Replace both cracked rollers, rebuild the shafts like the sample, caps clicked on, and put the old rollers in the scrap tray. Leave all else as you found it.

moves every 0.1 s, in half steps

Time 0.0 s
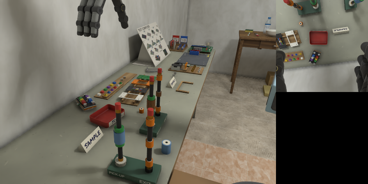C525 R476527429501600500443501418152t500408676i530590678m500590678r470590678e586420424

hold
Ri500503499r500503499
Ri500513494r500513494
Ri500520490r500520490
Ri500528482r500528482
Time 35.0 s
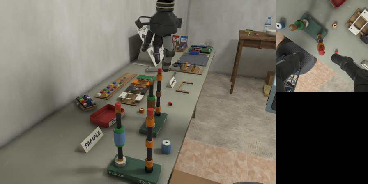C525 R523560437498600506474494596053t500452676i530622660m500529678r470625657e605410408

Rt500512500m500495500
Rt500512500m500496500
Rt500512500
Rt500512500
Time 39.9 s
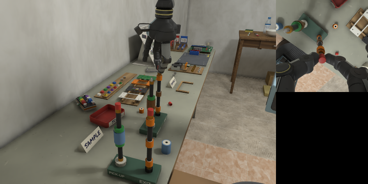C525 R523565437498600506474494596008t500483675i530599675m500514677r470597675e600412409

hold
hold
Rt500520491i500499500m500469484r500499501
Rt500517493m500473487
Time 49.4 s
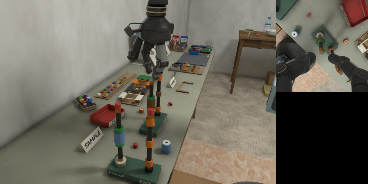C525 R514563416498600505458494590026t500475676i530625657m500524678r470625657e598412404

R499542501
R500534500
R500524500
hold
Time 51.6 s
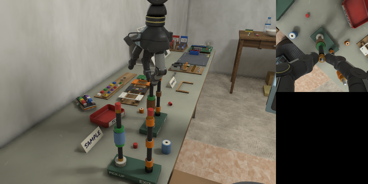C525 R514568416498600505458494590010t500482675i530612667m500515678r470611667e595414404

R499454496i500492505r500492505
R491448486i500492505r500492505
R481462468i500492505r500492505
R467488448i500492504r500491504
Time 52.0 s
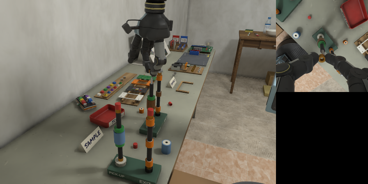C525 R512558414497600505458494590010t500482675i530602673m500515678r470602673e600412403

R455516431
R448536421
R454556427i500497501r500498501
R462576441
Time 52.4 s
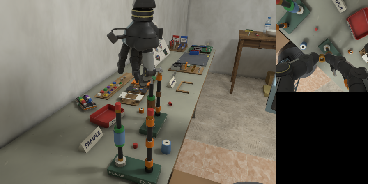C525 R503565399498600506458494590010t500482675i530596676m500515678r470595676e589416398

R475594462
R488604480
R497608494
R501610501
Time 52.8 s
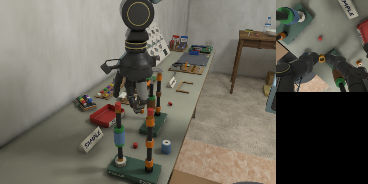C525 R499585394498600506458494590010t500482675i530595676m500515678r470594676e574426395

R500606503
R500600500
R500580500
R501558501
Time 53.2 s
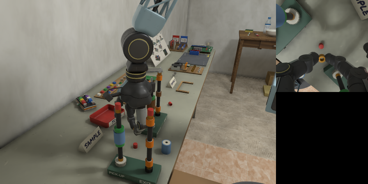C525 R499605394498600505458494590010t500482675i530595676m500515678r470594676e561436393

R501532501
R501514501
hold
hold
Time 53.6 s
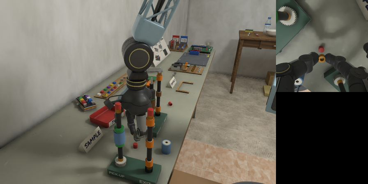C525 R499609394498600505458494590010t500482675i530595676m500515678r470594676e558439392

hold
R500514500
R500532500501500501500
R500542500
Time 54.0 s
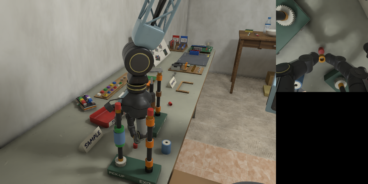C525 R499613394497600506458493590010t500482675i530595676m500515678r470594676e556441392

R500538500503500500500
R500528500
R500518500
hold
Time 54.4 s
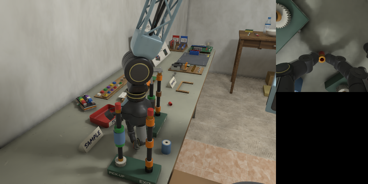C525 R499619394498600507458493590010t500482675i530595676m500515678r470594676e552445389

hold
hold
hold
Rt500504499m500493498
Rt500499500m500499500
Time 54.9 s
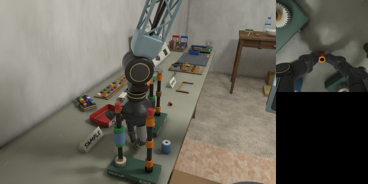C525 R499618394497600507458493590011t500482675i530595676m500516678r470594676e552445389

Rm500501500
Rt500499500
Rt500499500m500501500
Rt500499500
Rt500495500i500502499m500505500r500502499
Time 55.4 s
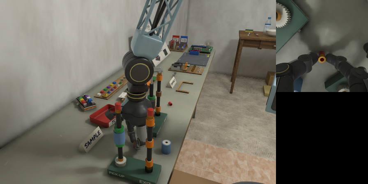C525 R499618394497600507458493590014t500480675i530595676m500517678r470594676e552445389

R500500500t500494500i500515492m500506500r500515492
Rt500495500i500517491r500517491
Rt500498500i500516490r500517490
Ri500515490r500515490
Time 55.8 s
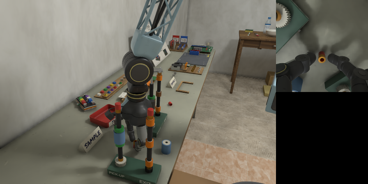C525 R499619394497600507458493590025t500475676i530610668m500523678r470610668e552445389

Ri500513490r500513490
Ri500510492r500510492
hold
hold
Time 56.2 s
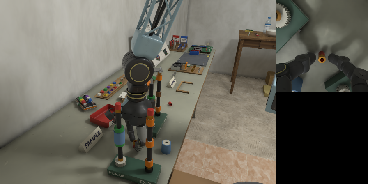C525 R499619394497600507458493590025t500475676i530623658m500523678r470623658e552445389

R500476500m500498499
R500448500t500504499i500498502m500493498r500498501
R500414500t500501500i500501500m500498500r500501499
R503400500t500504499i500498502m500494498r500499501
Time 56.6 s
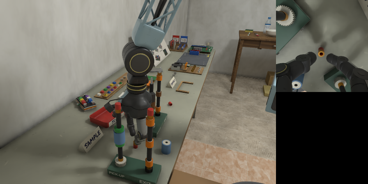C525 R499609394497600507458493590020t500476675i530624658m500519677r470623658e558439390

R501388501t500499501i500501499m500503501r500502498
R501386501500500500500i500501499
R500384500i500504496
R500386500
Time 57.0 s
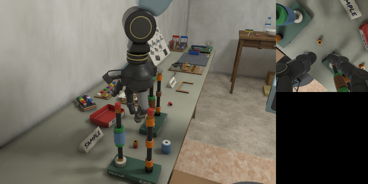C525 R499587394496600507458492590022t500476676i530622659m500521678r470624657e574426392

R501384501
R503386506i500504496
R512394517i500503497
R522410535
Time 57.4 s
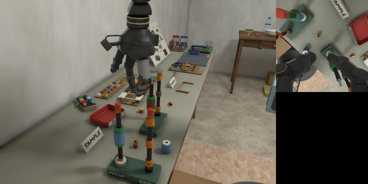C525 R500564395496600507458492590023t500476676i530622660m500522678r470624656e589417395

R539442560
R552472581499500499500
R555496587i500503497
R548508577499500499500
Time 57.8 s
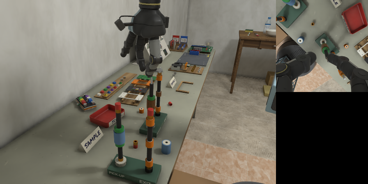C525 R509556409497600506458493590023t500476676i530621661m500522678r470624656e600412400

R532520551
R517526525i500503497
R506520508
Ri500503497
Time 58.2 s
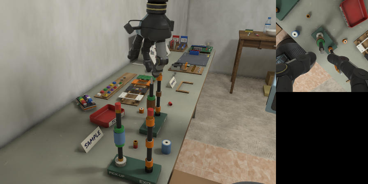C525 R514560416497600505458494590023t500476676i530619662m500522678r470624656e600412403

Ri500503497
Ri500506495
R500500500
R500510500i500508493
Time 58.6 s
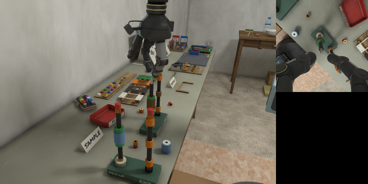C525 R514560416497600506458494590023t500476676i530623659m500522678r470624656e600412403

R500528500i500503497
R500548500
R500562500
R501558501
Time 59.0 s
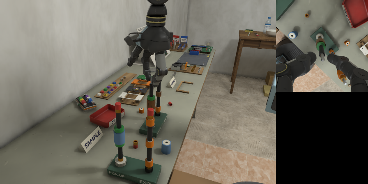C525 R514570416498600506458494590023t500476676i530624657m500522678r470624656e594414403

R501542501
R500522500
R500510500
hold
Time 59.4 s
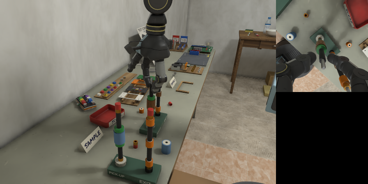C525 R514575416497600506458494590023t500476676i530624657m500522678r470624656e590416403

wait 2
Rt500504500m500497500
Rt500506500m500495500
hold
Rt500506500m500495500
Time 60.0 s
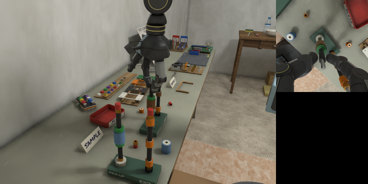C525 R514575416497600506458494590015t500480676i530624657m500518678r470624656e590416403

Rt500506500m500495500
Rt500506500m500495500
Rt500503499i500499501m500495498r500500501
Rt500506497i500493505m500489495r500497503
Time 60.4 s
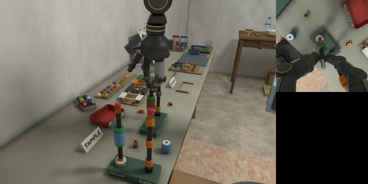C525 R514574416497600506458494590010t500483677i530624657m500517679r470625656e590416403

Rt500509495i500493506m500484492r500493506
Ri500492506m500485494r500493506
R501490501t500510496i500492506m500485494r500492506
R501472501i500492506r500492506
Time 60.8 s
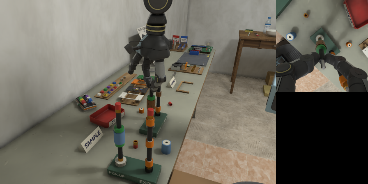C525 R514574416497600506458494590008t500484676i530615664m500515678r470618663e590416403

R500452500i500492505r500492506
R500436500i500492505r500492505
R500430500i500492505r500492505
R501428501i500492505r500492505
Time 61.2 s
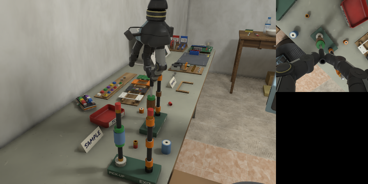C525 R514563416497600506458493590008t500484676i530606671m500515678r470608669e599412403

R499436504499502499500i500492504r500492505
R492450511499504499500i500493504r500492505
R476470524500512500500
R461490543500522500500i500496502
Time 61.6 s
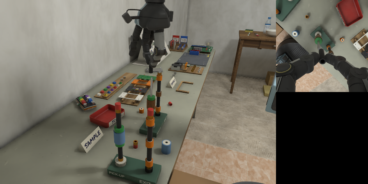C525 R512552419497600505461494592008t500484676i530597675m500515678r470599675e604410403

R446506559500532500500
R439518566499536499500
R443536562500534500500
R454560550500528500500
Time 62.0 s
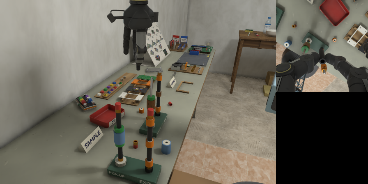C525 R501555431499600505483495598008t500484676i530595677m500515678r470598676e591416406

R468586533501518501500
R485602516
R496610504
R501612499
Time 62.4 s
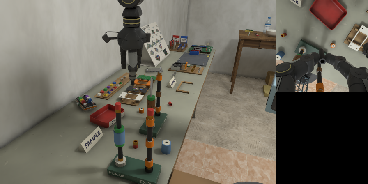C525 R496574435500600506491494599008t500484676i530595677m500515678r470598676e576424408

R501612499e435548515
R501612499
R501608499
R501602499
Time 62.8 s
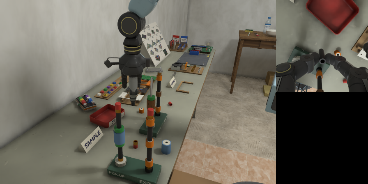C525 R496597435500600506491494599008t500484676i530595677m500515678r470598676e563435410

R500584500
R501560501
R500534500
hold
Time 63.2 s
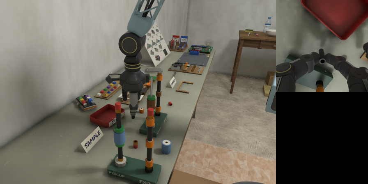C525 R497611435499600506491494599008t500484676i530595677m500515678r470598676e554442412

hold
hold
hold
R500510500
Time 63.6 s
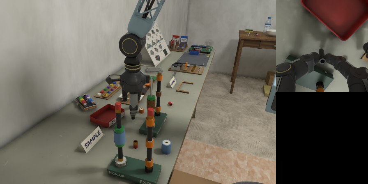C525 R496611435499600506491494599008t500484676i530595677m500515678r470598676e554442412

R500518500
R500520500
R500514500
R500508500
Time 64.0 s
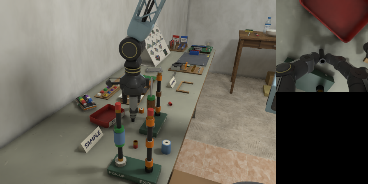C525 R496614435499600506491494599008t500484676i530595677m500515678r470598676e552445412

hold
hold
hold
Rt500505498m500492497
Rt500500499m500499500
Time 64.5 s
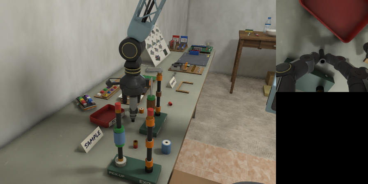C525 R496614435499600506491494599009t500483676i530595677m500515678r470598676e552445412

Rt500499500m500501500
Rt500499500
Rt500499500m500501500
Rt500498500
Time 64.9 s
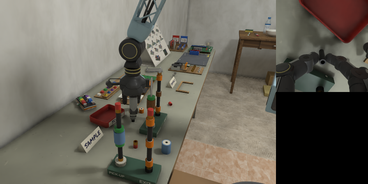C525 R496615435499600506491494599012t500482676i530595677m500517678r470598676e552445412

Rt500494500i500502499m500505500r500502499
Rt500494500i500516492m500505500r500514492
Ri500520488r500519487
Ri500521486r500518488
